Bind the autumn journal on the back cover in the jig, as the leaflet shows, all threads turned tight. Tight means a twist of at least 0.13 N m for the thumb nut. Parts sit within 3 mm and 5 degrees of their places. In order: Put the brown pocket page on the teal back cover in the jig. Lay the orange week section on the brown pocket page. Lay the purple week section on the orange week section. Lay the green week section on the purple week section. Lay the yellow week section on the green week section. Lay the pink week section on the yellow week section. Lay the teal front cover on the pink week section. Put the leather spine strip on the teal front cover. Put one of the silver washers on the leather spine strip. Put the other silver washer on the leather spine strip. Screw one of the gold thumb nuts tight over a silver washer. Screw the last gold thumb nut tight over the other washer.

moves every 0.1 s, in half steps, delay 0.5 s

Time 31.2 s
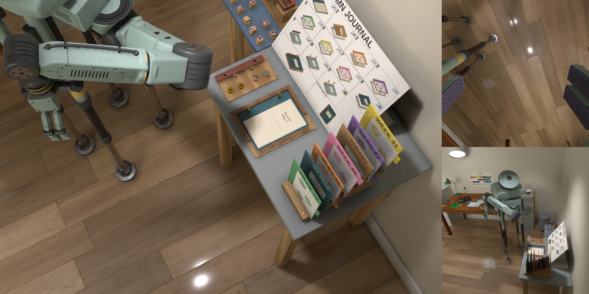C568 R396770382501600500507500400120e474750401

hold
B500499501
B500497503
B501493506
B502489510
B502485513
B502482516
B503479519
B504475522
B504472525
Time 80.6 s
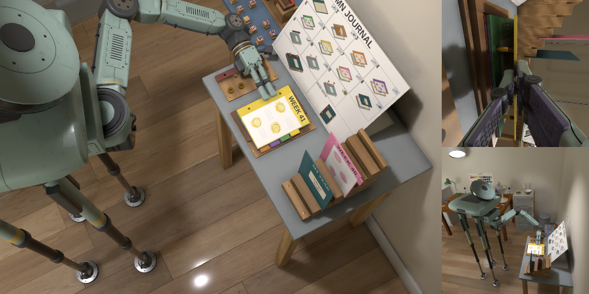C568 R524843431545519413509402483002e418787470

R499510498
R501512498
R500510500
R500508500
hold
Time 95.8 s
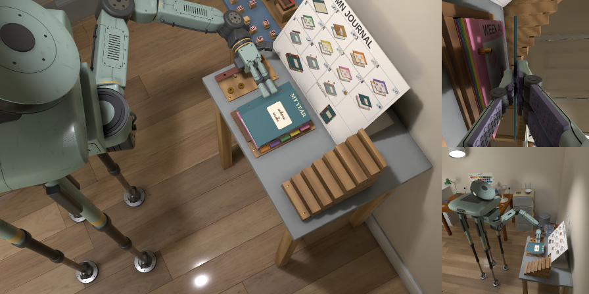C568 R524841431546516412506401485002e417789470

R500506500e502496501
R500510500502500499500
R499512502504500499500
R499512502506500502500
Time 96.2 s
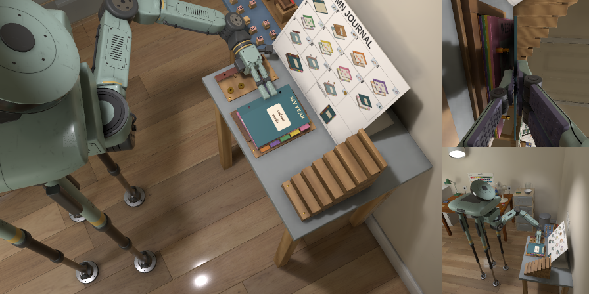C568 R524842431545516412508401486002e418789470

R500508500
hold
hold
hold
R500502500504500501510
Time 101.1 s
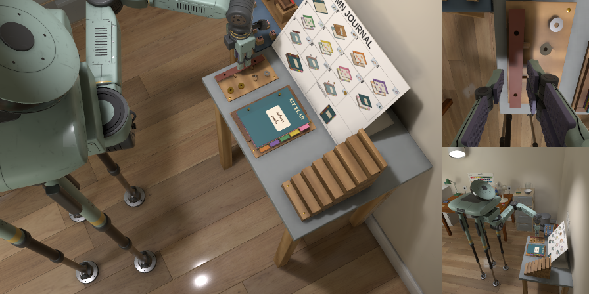C568 R503839459500600501546500411030e414770467

R500500500
R500500500500500500470
hold
hold
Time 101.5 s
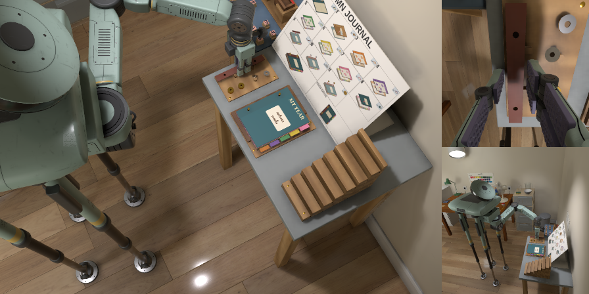C568 R503847459500600499546500411030e414774468

hold
hold
hold
hold
hold
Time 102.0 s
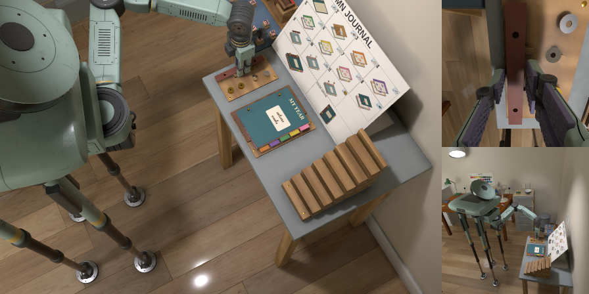C568 R503848459500600499546500411022e414774468

hold
hold
R501478498
R504458493
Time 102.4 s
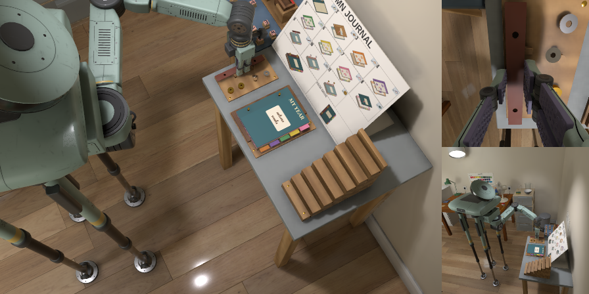C568 R503848459500600499546500411021e414774468

R517456470
R531468444
R540482426
R546492422
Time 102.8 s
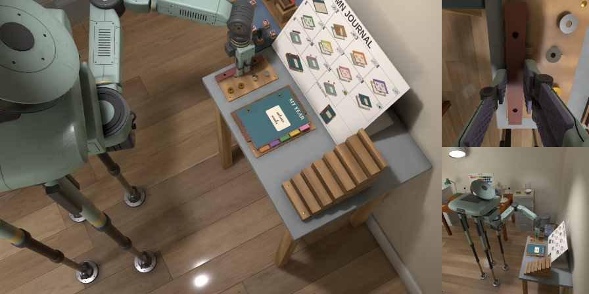C568 R503846459500600499546500411021e414773468

R546498420
R543500423
R535500437
R526498453
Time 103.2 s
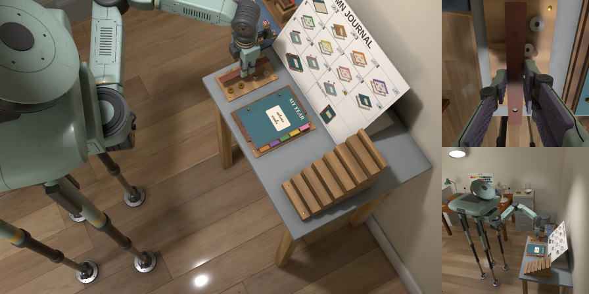C568 R509839449499600500546500411021e421768467

R513498477
hold
R500500500
hold
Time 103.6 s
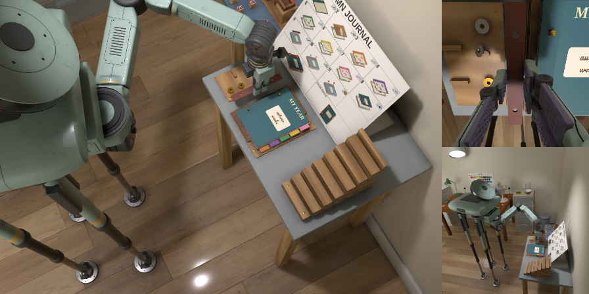C568 R518839433499600500545500411021e434767466

R501502498
R506506485
R514510475
R513516479
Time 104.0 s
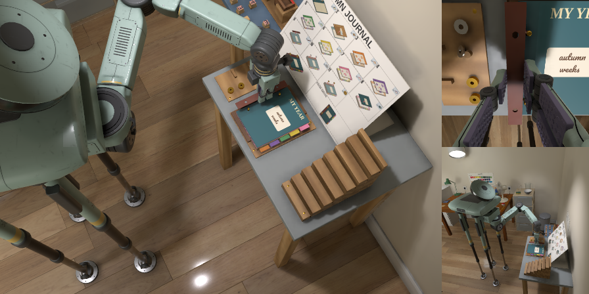C568 R519838430500600499546500411021e437767465

R505520491
R500520500
R500516500
R500510500
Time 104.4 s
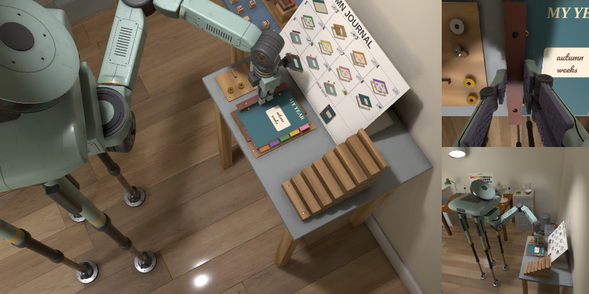C568 R521839428500600499546500411021e439767465

hold
hold
R500502500499500502510
R500502500499500502509
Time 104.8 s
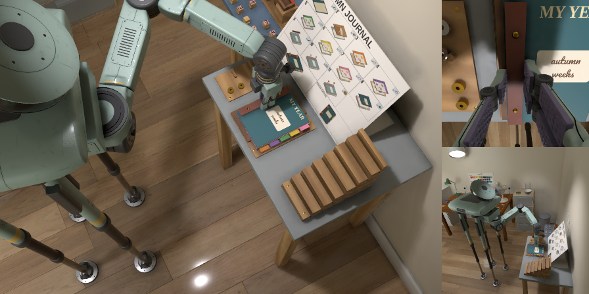C568 R521843426500600499546500411021e441769465

hold
hold
R499490502500498500500
R502470509500496500500e492494500
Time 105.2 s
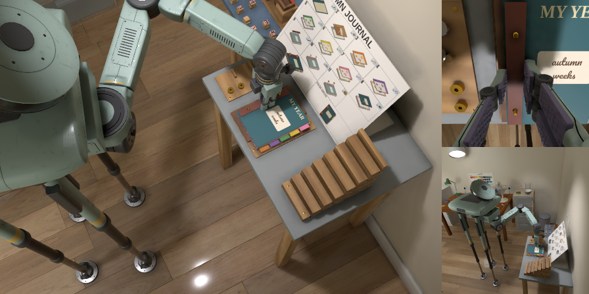C568 R521844426499600499546500411021e441769465

R503466534500490500500
R505484568500482500500
R507500592500476500497
R509508596500474500500
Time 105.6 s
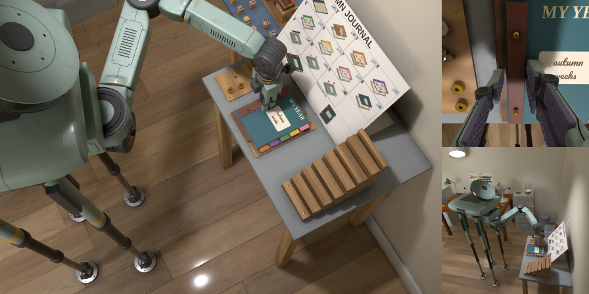C568 R521843427499600499546500411030e441769465

R508508586502478501500
R505506568502482499500
R502504542502488499500
R501502519
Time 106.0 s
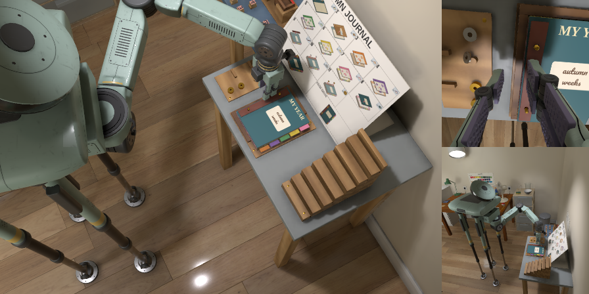C568 R522839439499600499556499417029e437769465

hold
hold
R502516501
R501532502
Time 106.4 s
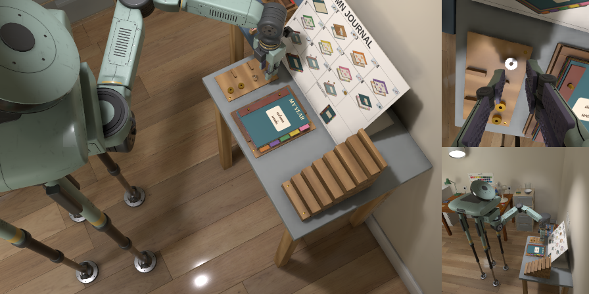C568 R524840453500600499567500425027e435770466

R499538502
R499530502
R500516500
hold
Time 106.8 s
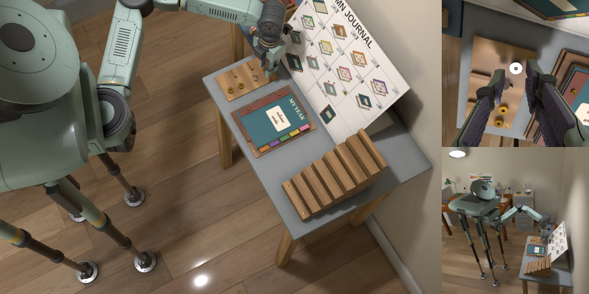C568 R524841454500600500567500426027e435770466

hold
R500500500501500498473
hold
R500500500500500500500
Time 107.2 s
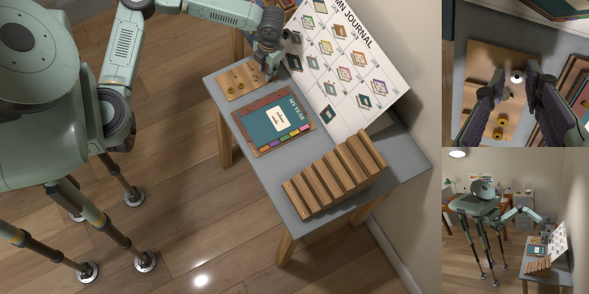C568 R524848454500600500567500426027e435773467

hold
hold
hold
hold
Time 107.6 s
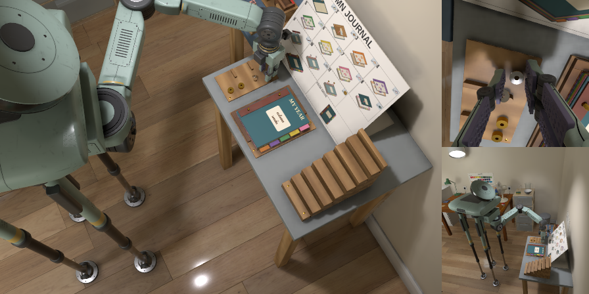C568 R524848454500600500567500426020e435773467

hold
hold
hold
R501474498
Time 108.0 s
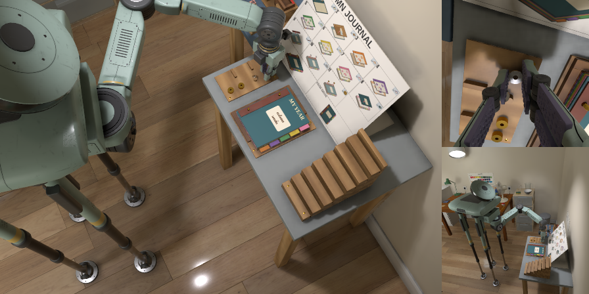C568 R524848454500600500567500426016e435773467

R502450494500496500500
R510438474500490500500
R521446450500482500500
R532464426499476502500
R537480417499472502500
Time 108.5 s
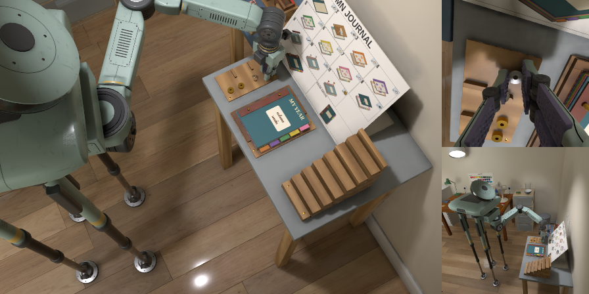C568 R524847454500600500567500426016e435772467

R533492424498476499500
R525496445499482498500
R513498470498490499500
R505498489500496500500
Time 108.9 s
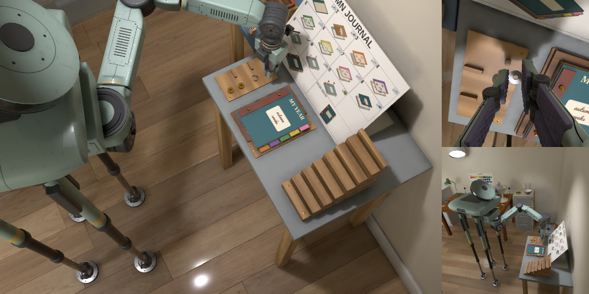C568 R527836447500600500574500432016e440766464

R500500500
hold
R500504500
R499518502
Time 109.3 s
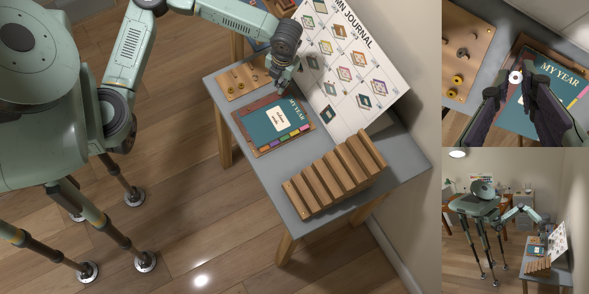C568 R533834433500600500583500445016e447763461

R499532502
R499536502
R500532500
R500524500
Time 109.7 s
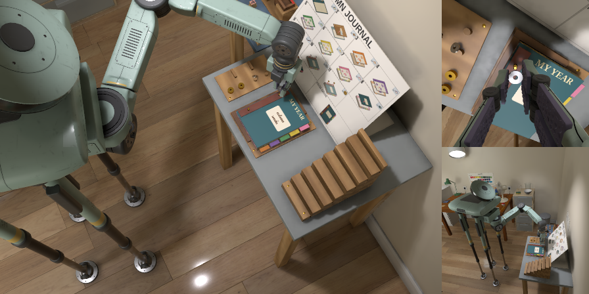C568 R533834432500600500584500445016e447763461

R500518500
hold
hold
R499500502
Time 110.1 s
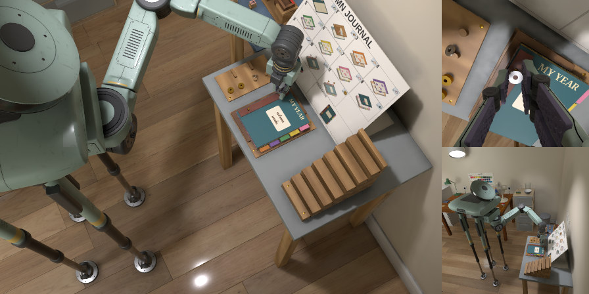C568 R533840433500600500584500445016e448766462

hold
hold
hold
R500500500500500500510
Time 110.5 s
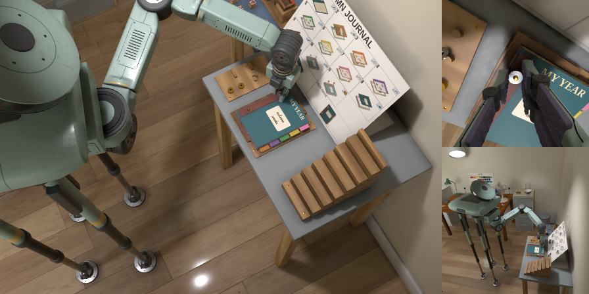C568 R533843433500600500584500445016e448767462

hold
hold
hold
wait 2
R497490503500496500500
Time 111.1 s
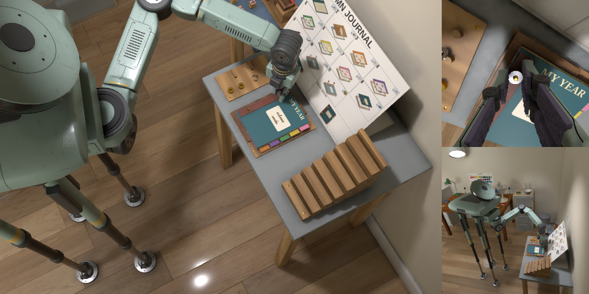C568 R533843433500600500584500445020e448768462

R493470508500490500500
R478468527500476500500
R454486551500460500500
R438506569499450502500e427496516
R435514573499448502500e425502515
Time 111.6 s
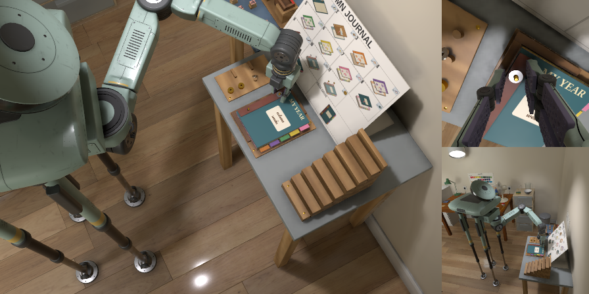C568 R533842433500600500584500446026e448767462

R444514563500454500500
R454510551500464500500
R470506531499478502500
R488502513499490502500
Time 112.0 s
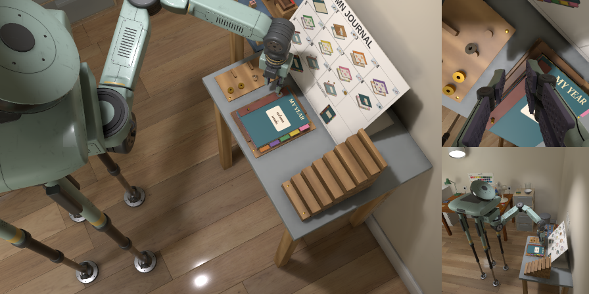C568 R524839442500600500595500469026e437764464

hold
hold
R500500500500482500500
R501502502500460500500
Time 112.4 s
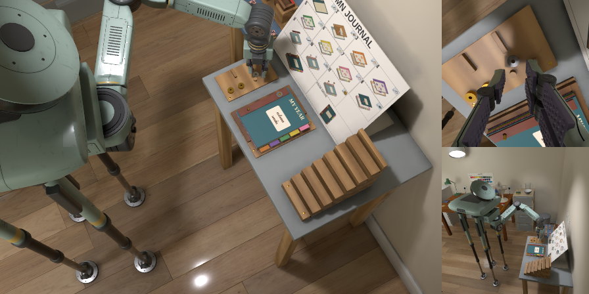C568 R515841453500600500600500495026e426764465

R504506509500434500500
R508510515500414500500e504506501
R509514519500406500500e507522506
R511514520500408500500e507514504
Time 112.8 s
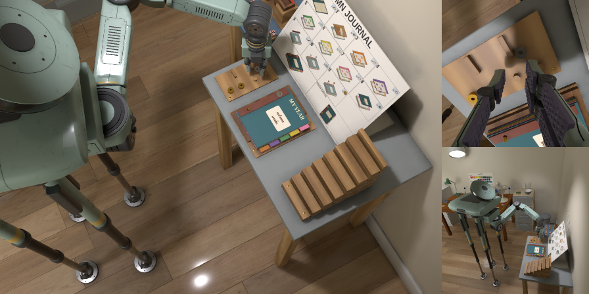C568 R514841453500600500600500501026e426764465

R509512519502426501500e508502500
R507508512502446501500e509496498
R504506507500470500500e507496498
hold
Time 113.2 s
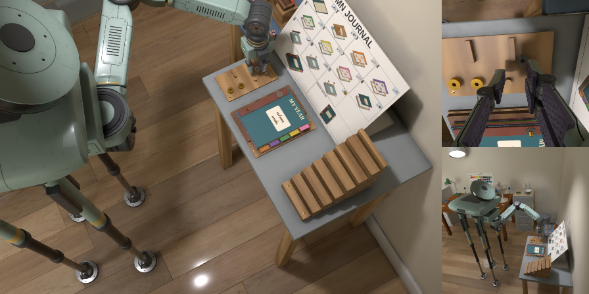C568 R516843456500600499584500555026e427765466

hold
R500498500
hold
hold
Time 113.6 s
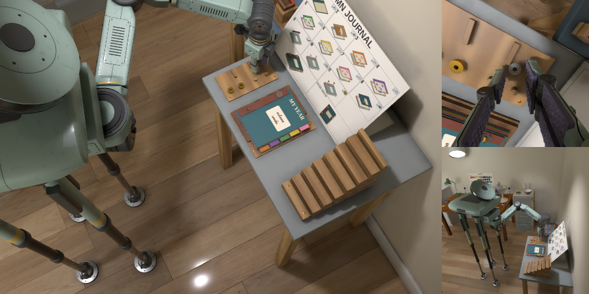C568 R517845459500600500555500584026e429764465

R500510500
R500520500
R502524499
R502520499
R502512501
R503504505
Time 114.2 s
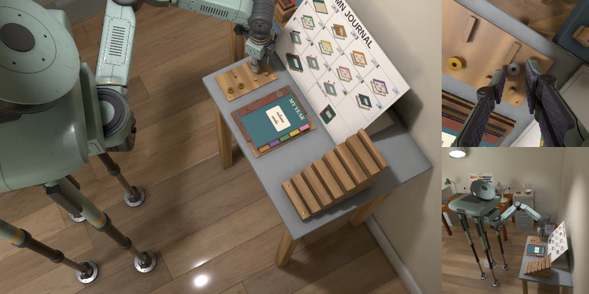C568 R517845459500600500554500584026e429764465

R506500508
R507500512
R510500517
R511502520502504499500
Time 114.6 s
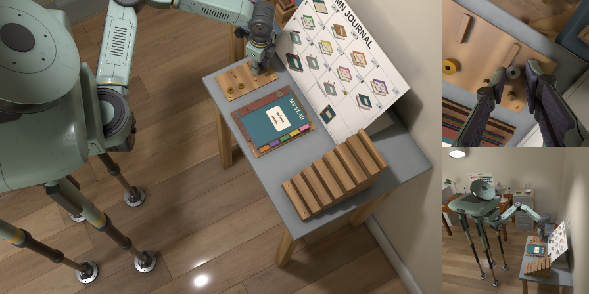C568 R518849459500600500554500584026e430766466

R510502515502512499500
R507504510500518500500
R506504508500522500500
R504504507500526500500
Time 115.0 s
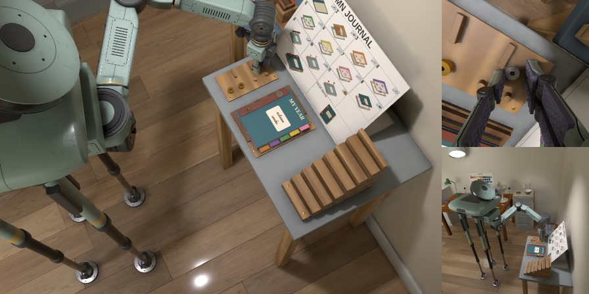C568 R519849461500600500554500584026e431767466

R505504506500528500500
R505504506502526501500
R507504506502526499500
R507504506501526498500
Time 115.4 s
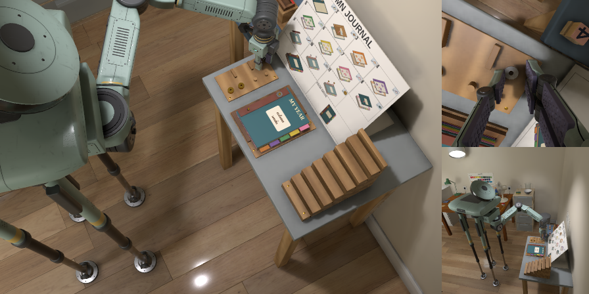C568 R521849464500600500562500579026e433768466

R507504506500526500500
R507504506500524500500
R507504504502520501500
R507504506501516498500
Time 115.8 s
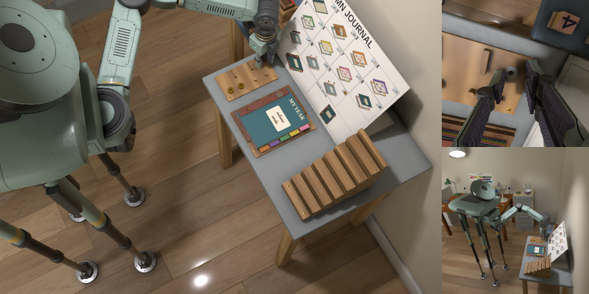C568 R522849465500600500575500566026e433769466

R508504507501510498500
R510504507
hold
hold
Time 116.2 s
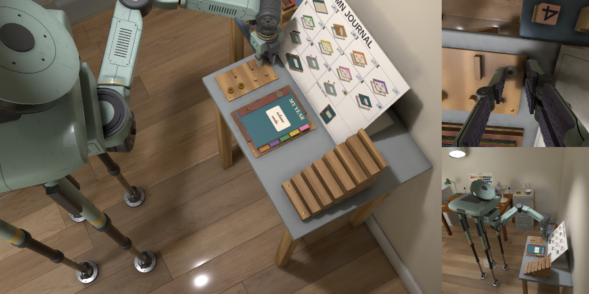C568 R523849466500600500586500551026e435770466

hold
R502504501500500500500
R504504501
R506504502
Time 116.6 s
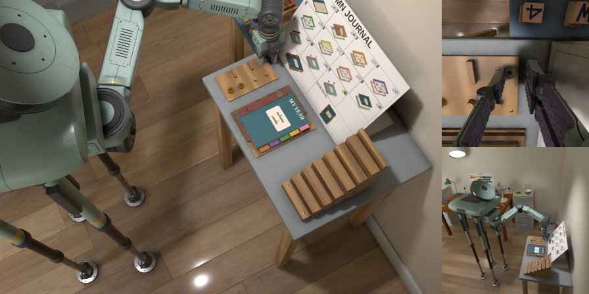C568 R525849467500600500589500546026e436771466

R506504502
R504502501
R502498501
hold
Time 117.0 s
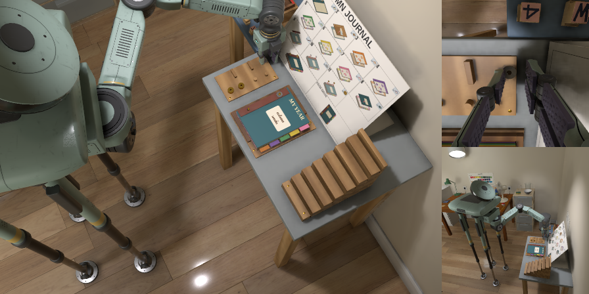C568 R525849467500600500589500546026e436771466

R500496500
hold
hold
hold
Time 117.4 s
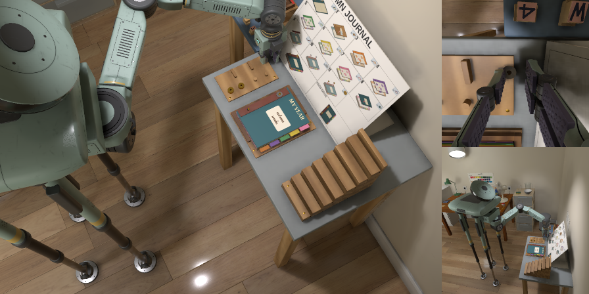C568 R526849467500600500589500546026e437771466

R496502499495500509500
R492504498491500518500
R492508500487500521500
R494508500490500520495
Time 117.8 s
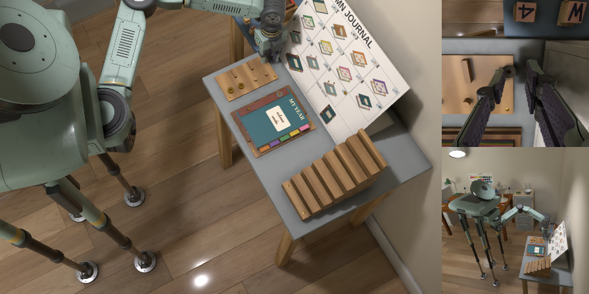C568 R526848467500600500589500546026e437771466

R496508501494500513500
R498508499
hold
hold
R500506500500500500495
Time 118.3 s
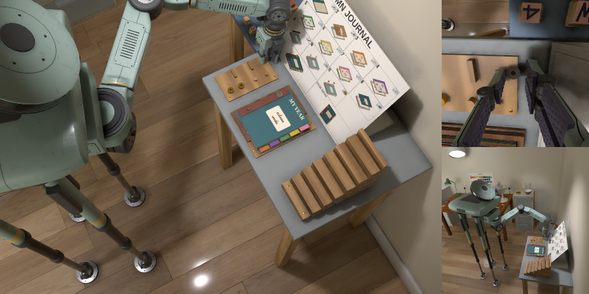C568 R524849467488599494588513546026e443773465

hold
hold
hold
hold
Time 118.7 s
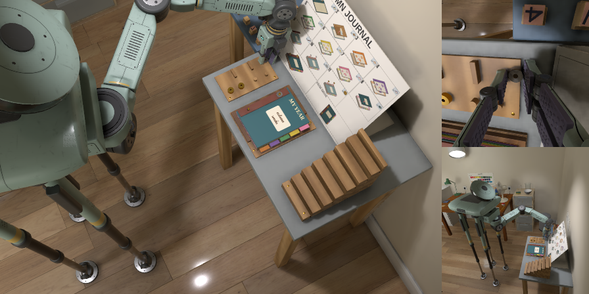C568 R524850467485598492587517545021e445774465

hold
R502482501
R501460498
R496438486
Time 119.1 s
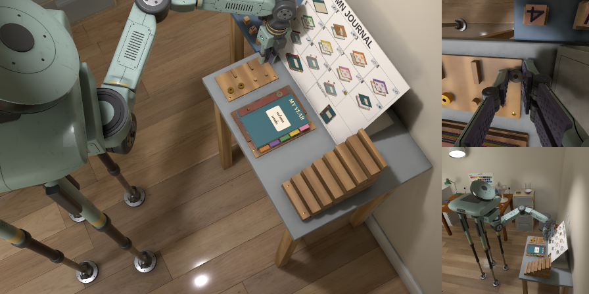C568 R524850467484598492587518545017e445774465

R490434470500498500500
R485448446500496500500
R476470424500496500500e475476499
R472486411500496500500
R471492406498496499500
R472494404498496501500
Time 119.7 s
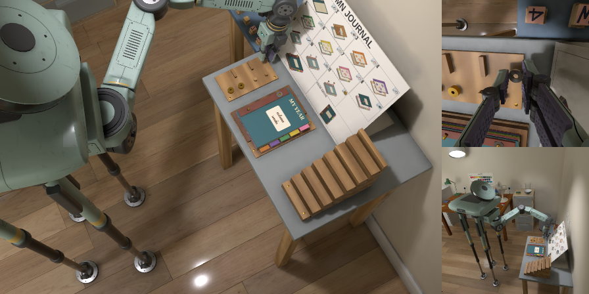C568 R523841465485599492587517545017e443768464

R470494402498496501500e490486497
R473496407499494502500e494512507
R473496409e498518508
R480498427498496499500
